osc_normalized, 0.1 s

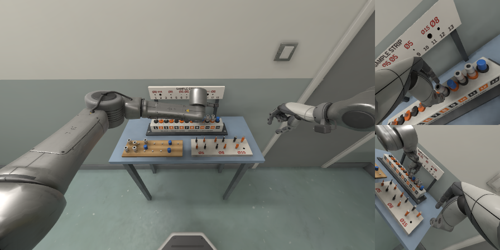R 510 -359 231, 19 7 -98, 92 34 21, 17, tips 15 28 134, 17 73 135, 7 47 80, -11 44 72. L 729 -61 104, 5 1 -100, -100 0 -5, 17, tips 15 -27 134, 16 -74 136, 7 -47 74, -11 -43 68. Base. Head 0 43. Camera 138 -3 594, 72 0 -69, 0 -100 0

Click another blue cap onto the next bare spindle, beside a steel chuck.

[0.000, 0.000, 0.000, 0.000, 0.000, 0.000, 0.67, 0.000, 0.000, 0.000, 0.000, 0.000, 0.000, 0.000, 0.000, 0.000, 0.000, 0.000, 0.000, -0.009, 0.009, 0.052, 0.000, 0.000, 0.000, 0.66, 0.000, 0.000, 0.000, 0.000, 0.000, 0.000, 0.000, 0.000, 0.000, 0.000, 0.000, 0.000, 0.000, 0.000, 0.000, 0.000, 0.000]
